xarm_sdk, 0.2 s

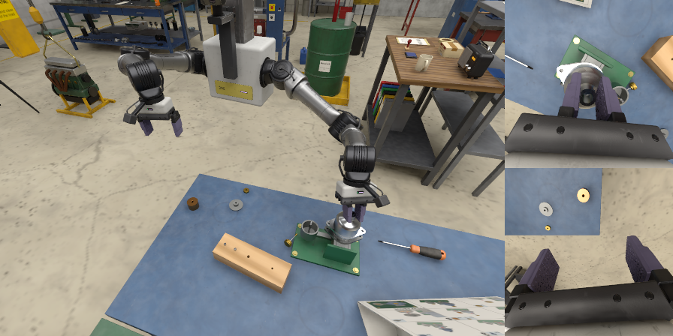R 604 24 361, 4 7 -100, 26 -96 -5, 94. L 575 645 207, 38 20 -90, 45 -89 0, 23. Base. Camera 1057 555 787, -65 -31 -69, -41 91 -2
right.set_servo_cartesian([604.0, 23.6, 361.4, -176.9, -3.1, 15.1])
right.set_gripper_position(850)
left.set_servo_cartesian([574.9, 644.7, 206.6, -179.8, -25.3, 27.0])
left.set_gripper_position(208)
base.move(0.0, 0.0, 0.0)

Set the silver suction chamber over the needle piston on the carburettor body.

right.set_servo_cartesian([604.1, 23.7, 361.5, -176.9, -3.1, 15.1])
left.set_servo_cartesian([575.0, 644.4, 204.4, -179.8, -25.3, 26.9])
left.set_gripper_position(139)
